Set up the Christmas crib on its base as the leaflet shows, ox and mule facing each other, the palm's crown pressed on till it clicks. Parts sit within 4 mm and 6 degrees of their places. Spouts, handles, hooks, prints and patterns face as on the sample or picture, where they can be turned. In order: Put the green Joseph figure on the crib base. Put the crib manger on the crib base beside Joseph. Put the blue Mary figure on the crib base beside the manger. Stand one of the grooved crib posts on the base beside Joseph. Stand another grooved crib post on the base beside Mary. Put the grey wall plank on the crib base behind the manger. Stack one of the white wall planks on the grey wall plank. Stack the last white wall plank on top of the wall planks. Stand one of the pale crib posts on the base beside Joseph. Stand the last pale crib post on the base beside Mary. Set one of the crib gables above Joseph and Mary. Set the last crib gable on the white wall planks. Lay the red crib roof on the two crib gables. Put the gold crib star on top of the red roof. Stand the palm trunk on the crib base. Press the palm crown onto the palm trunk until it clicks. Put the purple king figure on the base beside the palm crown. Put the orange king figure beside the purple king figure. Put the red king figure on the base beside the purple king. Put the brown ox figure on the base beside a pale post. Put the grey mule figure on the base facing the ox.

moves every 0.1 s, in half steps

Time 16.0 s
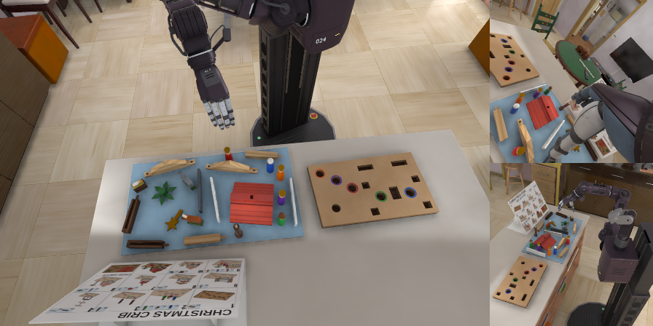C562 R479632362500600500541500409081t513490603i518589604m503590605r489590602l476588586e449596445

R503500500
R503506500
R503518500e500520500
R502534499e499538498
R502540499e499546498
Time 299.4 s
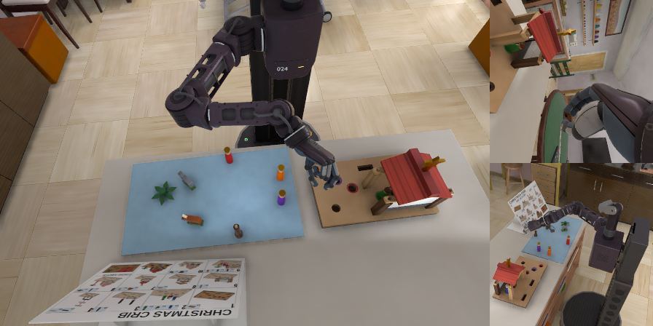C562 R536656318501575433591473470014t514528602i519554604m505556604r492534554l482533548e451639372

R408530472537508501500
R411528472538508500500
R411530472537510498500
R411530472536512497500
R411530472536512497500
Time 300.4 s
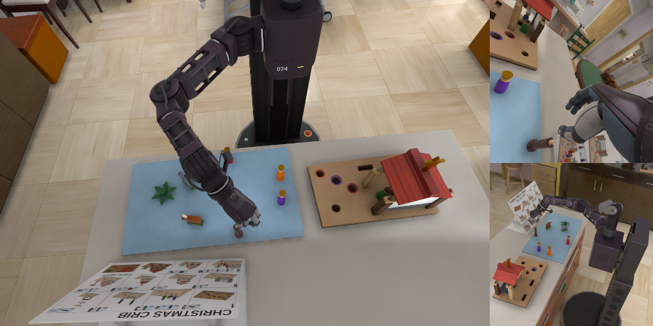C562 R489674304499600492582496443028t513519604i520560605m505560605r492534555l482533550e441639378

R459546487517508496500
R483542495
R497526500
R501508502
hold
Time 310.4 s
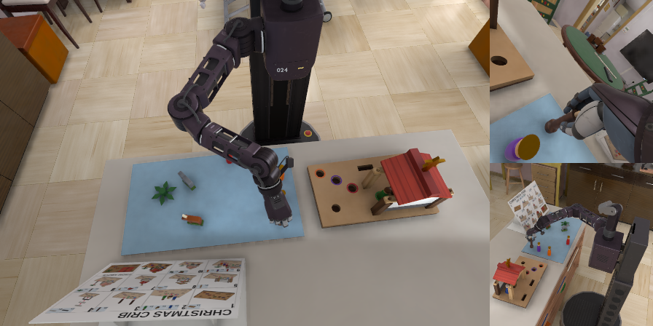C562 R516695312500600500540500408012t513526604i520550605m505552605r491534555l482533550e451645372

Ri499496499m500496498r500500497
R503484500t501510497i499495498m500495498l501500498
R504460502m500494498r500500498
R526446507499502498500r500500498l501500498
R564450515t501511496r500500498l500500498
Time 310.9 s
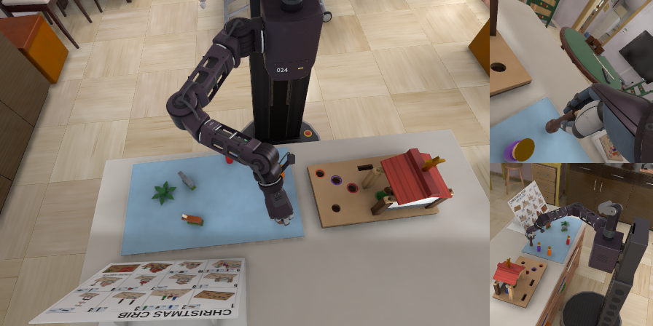C562 R518689312500600500540500408011t513527604i520550605m505552605r492534552l483533547e452643371

R596460520i499494498m499494497r500500498e560472470
R608474523501502502500r500500498l500500498
R611482523r500500498
R613488525500502500500t501512496m500494497r500501498l500501498
R607494524497502500500t501513496i499494498
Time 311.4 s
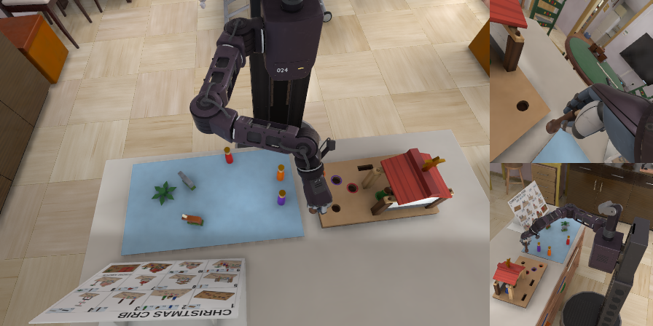C562 R542682317500600500538500408011t513527604i520550605m504551605r492534549l482533544e472638364

R600504522497502500500r500501499
R578516517r500501499l500501499e568504492
R547530511
R518530506
R505518503t500513496i498493498
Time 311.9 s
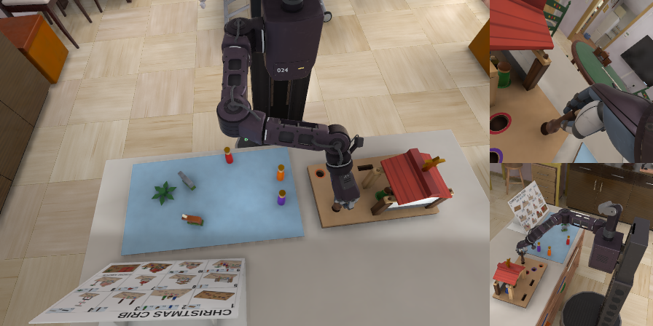C562 R561687321500600499537499407010t513528604i520550605m505552605r492536547l482535543e486641362

Rm500493497
hold
Rt501514495
Rl501499501
Rt502514495
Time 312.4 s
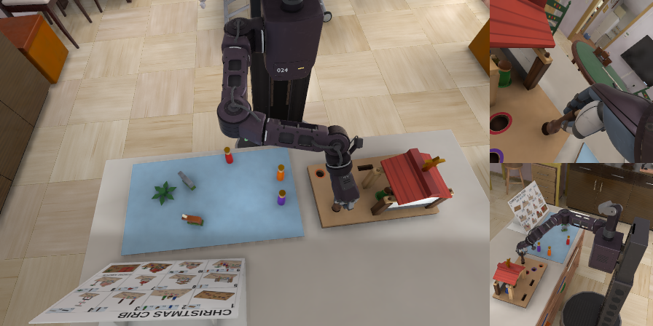C562 R561688321500600499537499407010t512528604i519549605m505552605r492536547l482535543e486641362

hold
Ri499493497l501499501
hold
Rl501499501
hold
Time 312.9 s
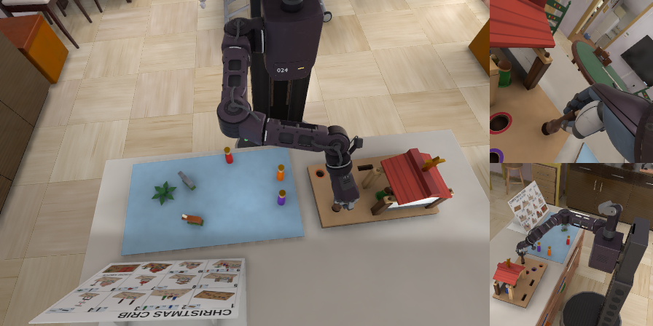C562 R561688321500600499537499407010t512528604i520549605m505552605r492536548l483533544e486641362

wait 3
R500500503
R500504503
R500506503500500497500
R503506503
R503506503500500497500
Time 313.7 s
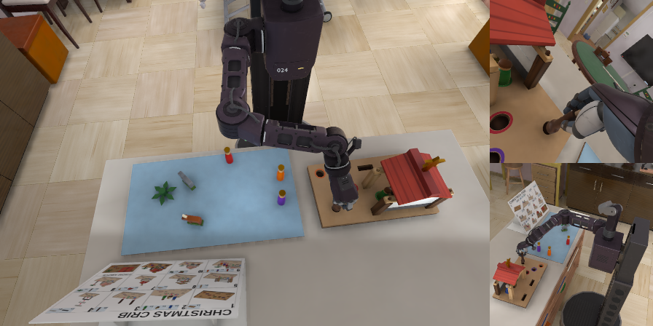C562 R561689321502600500537499407010t512528604i520549605m505552605r492536548l483533544e485642362

R503506503500500497500
R501508504
R501510504
R500512503
R501512502
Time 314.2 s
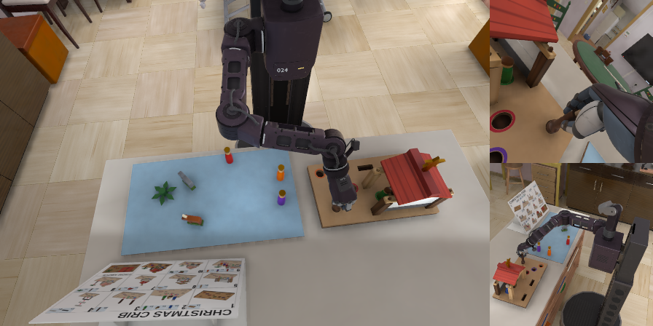C562 R561692322503600500537499407010t512528604i520549605m505552605r492536548l483533544e485644362

R501510502
R501510502
R501510502
R501512502
R501498502
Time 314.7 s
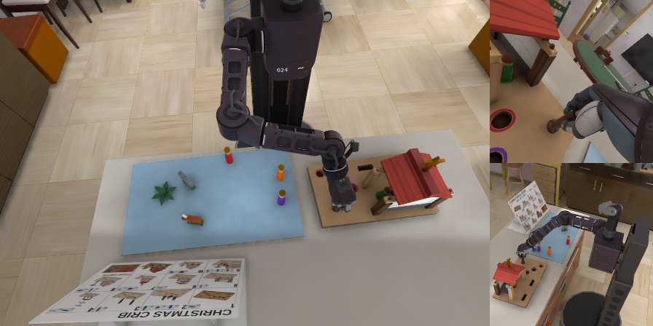C562 R561693322503600499537498407010t512528604i520549605m505551604r492536548l483533544e485645362

R501496502
hold
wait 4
R503502503
R503506503
R503510503
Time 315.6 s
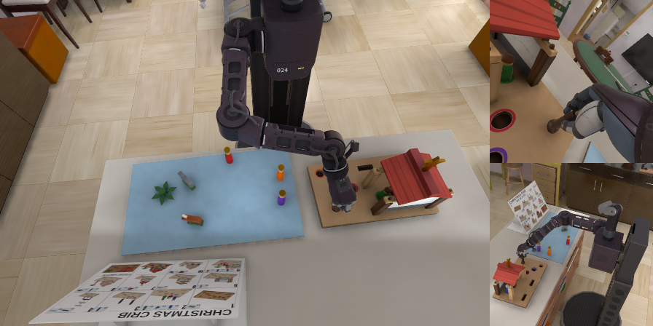C562 R561693322503600500537498407010t512528604i520549605m505552605r492536548l483533544e485645362

R503514503
R501518502
R500498500500500500500
hold
R501496502
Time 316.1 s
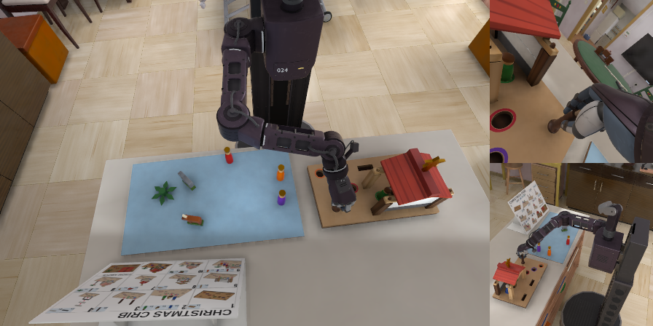C562 R561694322503600500537498407010t512528604i520549605m505552605r492536548l483533544e485646362

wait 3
Rt501510497i499495498m500495498l500499501
Rt500503499i500499499m500498499l500500501
Rt500499500i500501500m500501500l500501500
Rt500497500i500503500m500503500l500501500
Rt500495500i500506500m500505500
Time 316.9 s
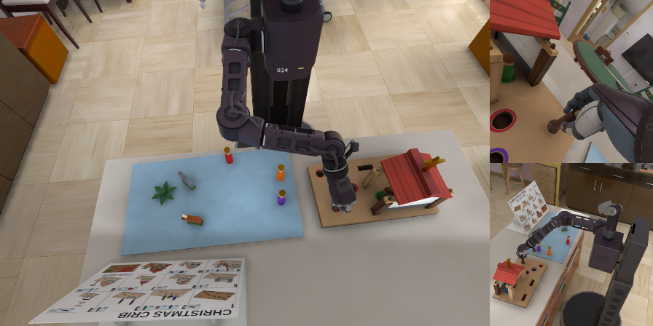C562 R561694322503600499537498407015t512525604i520551605m505554605r492536548l482533545e485646362

Rt500492500i500509500m500507500r500499504l500499502
Rt500494500m500505500r500499503
Rl500500504
R501494502r500498503
R501470502r500498503
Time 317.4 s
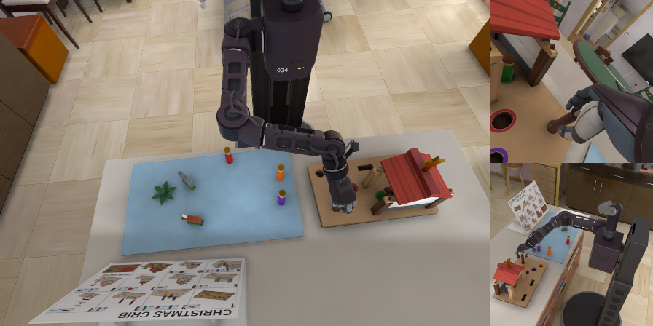C562 R561693322503600500537498407028t512519604i520560605m505560605r492534552l482533548e485646362

R495446504i500500501l500500502
R474434506r500500502e472448500
R446440510m501500500
R418462512e420462513
R399488515501498502500r500501501e402480522
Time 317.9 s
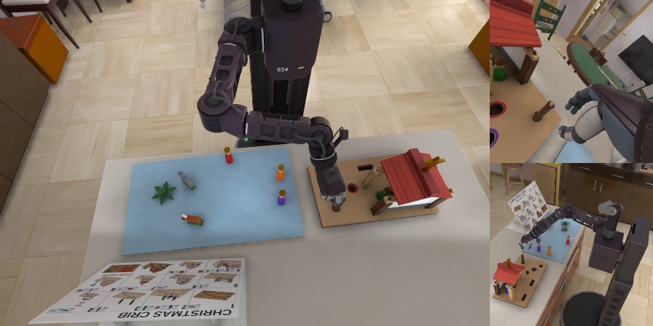C562 R548680323503600499537498407029t512519604i520560606m506560605r492533554l482533550e475636363

R390502517
R390506517501498502500
R391508518501498502500
R393510517
R390510517500498503500
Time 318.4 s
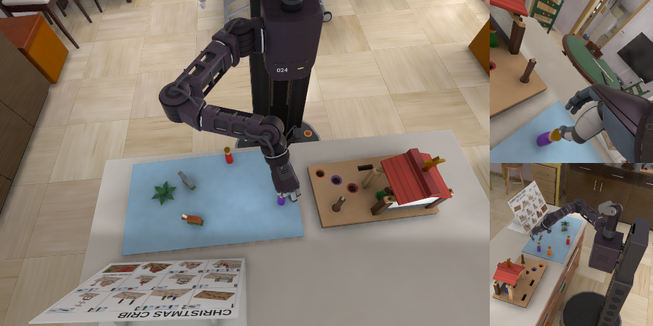C562 R519682327503600500539499408029t512519604i520560606m506560605r492534555l482533550e448637373

R390510517
R393510517501498502500
R393508517
R390508517501498502500
R392510515
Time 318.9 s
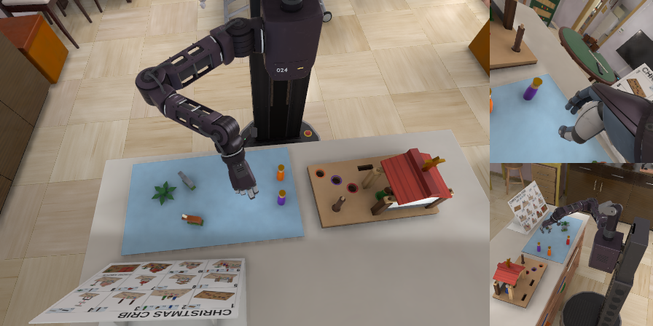C562 R490685331502600500541499409029t512519604i520560606m506560605r492534555l482533550e428639391

R392510515500498503500
R392508515
R390508517500498500500
R390510517500498500500
R392510515
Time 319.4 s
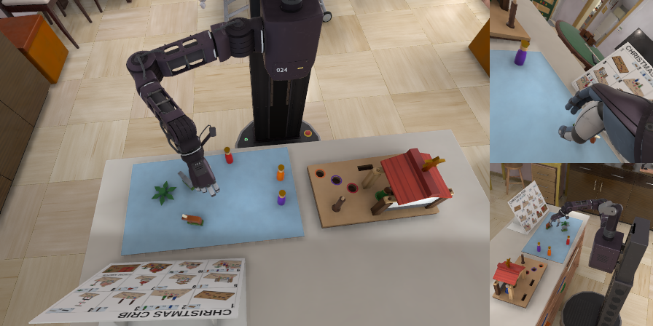C562 R461687334501600500542499409029t512519604i520560606m506560605r492534555l482533550e416640410

R392510515500498503500
R392508515
R392508515501498502500
R392512515501498502500
R392516515500498503500
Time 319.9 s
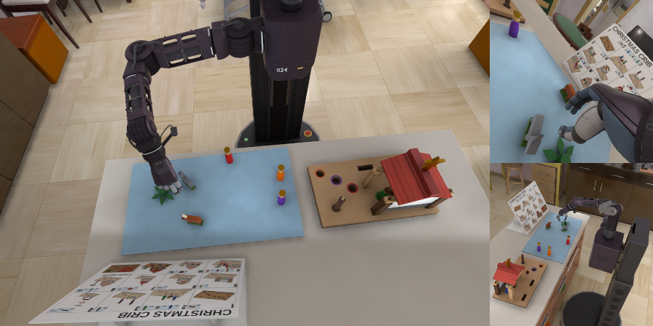C562 R432690337501600500543500410029t512519604i520560606m506560605r492534555l482533550e413640422

R403522514500498503500
R419528511
R451538509
R480540503
R496526501
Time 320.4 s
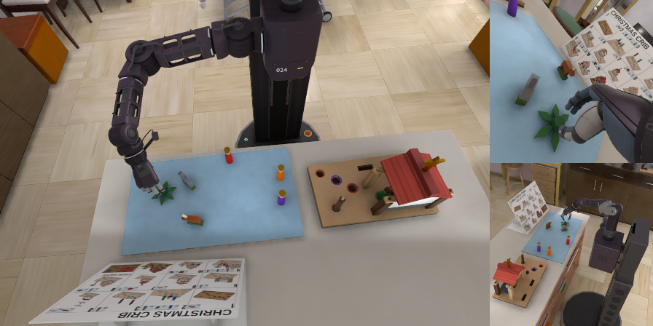C562 R417699339500600500544500410029t512519604i520560606m506560605r492534555l482533550e412641424

hold
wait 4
R504498499
hold
hold
hold
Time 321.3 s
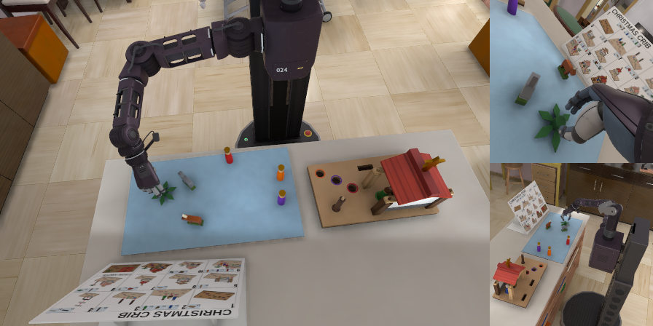C562 R418699339500600500544500410029t512519604i520560606m506560605r492534555l482533550e412641423

R500518497500498500500t501497501i500503500m500503501
R499536496
R497538497m500502500
R500530500
R501516502
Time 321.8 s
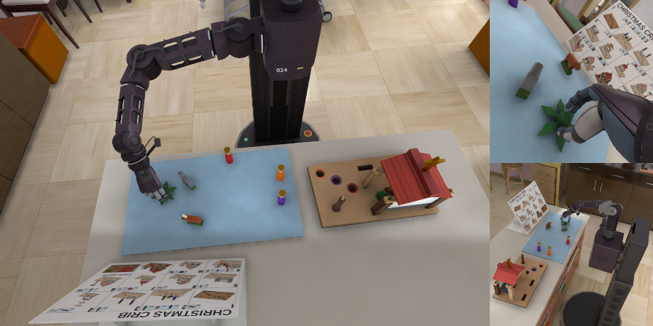C562 R417706338500600500545500411034t513516605i520563606m506562605r492534555l482533550e413643421

hold
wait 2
Rt500507500i500493500m500495500
hold
Ri500493499m500495500
Rt500506499i500493499m500495500
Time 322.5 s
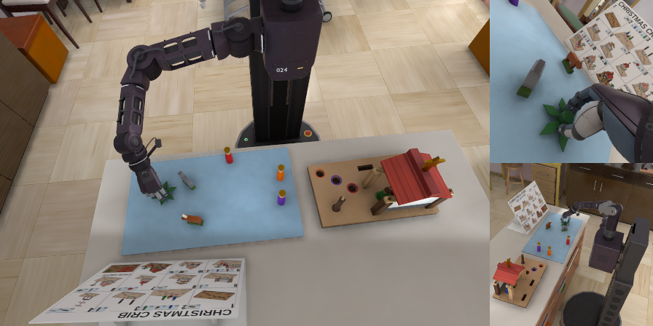C562 R417707338500600500545500411024t513521605i520557606m506558605r492534555l482533550e413643421

Ri500494500m500495500
Rt500500499i499500500m500495500
Rt500501500i499499500m500499500
R503500500t501509498i499495499m499497499l500500499
Rt501518495i499492497m499495497r500500497l501500498
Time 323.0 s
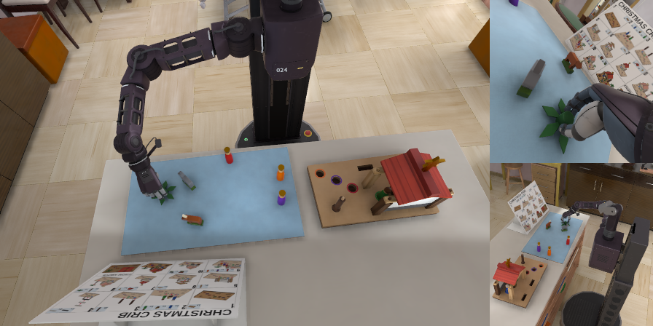C562 R417707338500600500545500411019t513522605i520554606m506554605r492534555l482533550e413643421

Rt501516495
R503486500t501516495i499492497m500493497l501500498
R503462500t502515496i499491498r500500498l501500498
R508434501500498500500r500500498
R518414501500496500500r500500498l500500498
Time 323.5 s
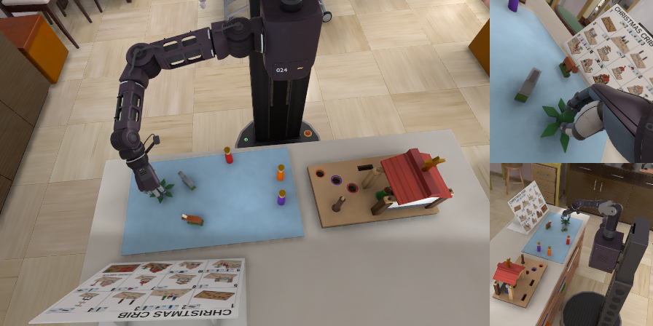C562 R417702338500600500545500411017t512524604i521553605m505554605r492534552l483533547e413641422

R537408496500494500500
R561418492500492500500r500500498l500500498
R584436489500490500500r499500498
R597458486500486500500t502516495i498491497l500501498
R605474487500484500500t502518494i498490496m500492497r500501498
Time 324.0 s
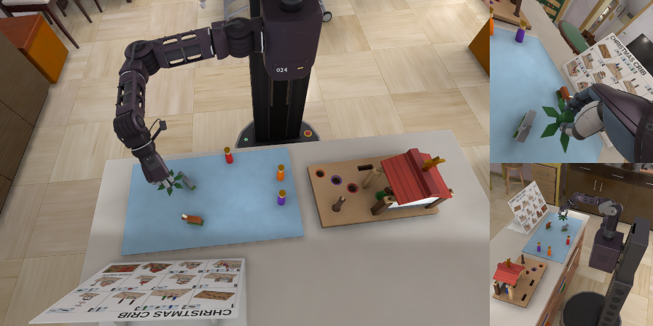C562 R434682337500600500552500415017t512524604i521553606m505553605r492533549l482533544e413639421

R610484486500484500500t502516495i498491497m500493498r500501499
R610490486500486500500t502515495i498492497m500494498r500501499l500501499
R610492486502486499500r500501499e514498450
R610492486502484499500e519498447
R608492487500484500500e522496441
